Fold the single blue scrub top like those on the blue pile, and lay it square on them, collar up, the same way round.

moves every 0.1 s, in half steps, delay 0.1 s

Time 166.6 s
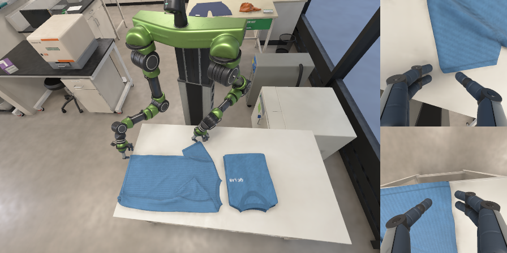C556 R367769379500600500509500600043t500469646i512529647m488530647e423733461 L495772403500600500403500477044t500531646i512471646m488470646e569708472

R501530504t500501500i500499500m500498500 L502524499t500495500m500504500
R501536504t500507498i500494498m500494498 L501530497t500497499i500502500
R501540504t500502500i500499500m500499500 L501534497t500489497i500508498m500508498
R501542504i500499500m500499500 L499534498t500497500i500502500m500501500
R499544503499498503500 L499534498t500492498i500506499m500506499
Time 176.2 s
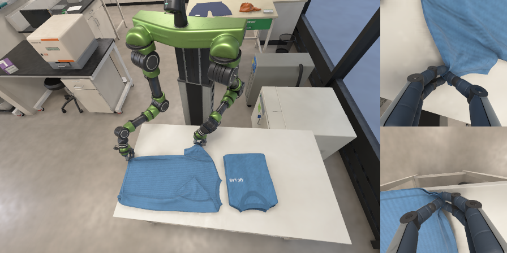C556 R367781378500600502508498600000t500491645i512505647m488504647e422733460 L495774397500600500403500476000t500510645i512497647m488498646e559713473

R500482483506500500500 L494448443498496501500
R499482479508500499500 L495448438497494499500
R499484479 L494450436497494499500
R499482479506500500500 L494450436497494499500
R499482479506500500500 L494448436496494501500
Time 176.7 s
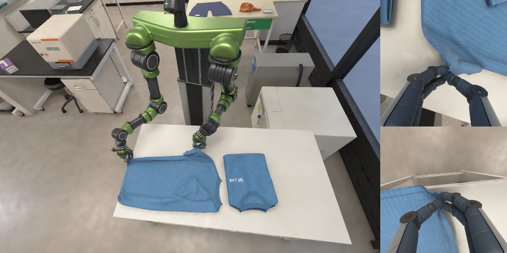C556 R366777374501600507508493599000t500491645i512505647m488504647e419732456 L494763385501600498404500473000t500510645i512497647m488498646e548720467

R499482479508500499500 L495444438498494501500
R498482477508500499500 L495442438498492501500
R498482477508500499500 L495440438500492500500
R498482475508500499500 L495438438500492500500
R500482475510500499500 L495440438500492500500
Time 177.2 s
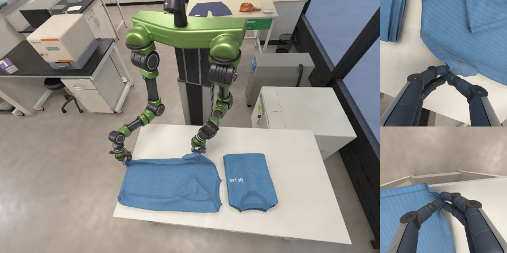C556 R366774369501599512508488599000t500491645i512505647m488504646e415732450 L492752371500600497405499468000t500510645i512497647m488498646e538727453

R500484475510500499500 L496442440500492500500
R500486475508500499500 L496452440500492500500
R498490475508500499500 L495462438500494500500
R498492475508500499500 L495480438502496499500
R498496477511500500500 L494494436504498499500
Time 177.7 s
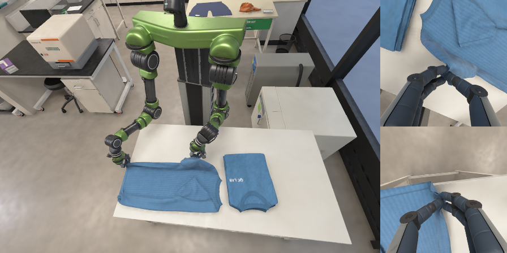C556 R365771364502598519508481598000t500491645i512505647m488504646e411730442 L491741358500600497407499463000t500510645i512497647m488498646e530732435

R500502477511500500500 L496512436506498500500
R498506477511500500500 L496526436506500500500
R499510479510500499500 L496538436506502500500
R499512479510500499500 L496546434508504499500
R499516479510500499500 L496552434508504499500
